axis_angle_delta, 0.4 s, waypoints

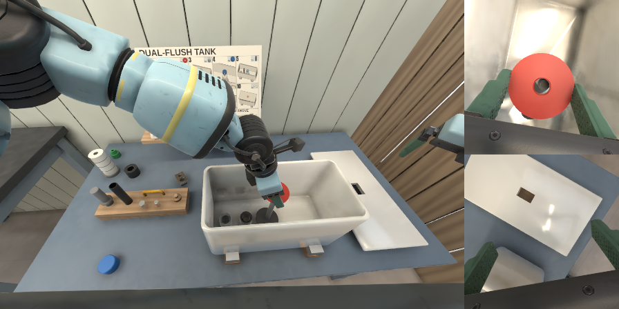R 408 -472 330, 24 -24 -94, -70 -71 0, 110. L 411 -123 224, 2 -40 -91, -100 -6 1, 69. Base. Head -1 47. Camera 183 -1 616, 68 -1 -73, -2 -100 0

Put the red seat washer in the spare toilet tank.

right position: 0.0 0.0 0.0
left position: -0.6 -0.2 -9.6; rotation: 0.04 0.99 0.17 2.6; gripper: 5.9
base: 0.0 0.0 0.0
head: -0.1 0.0
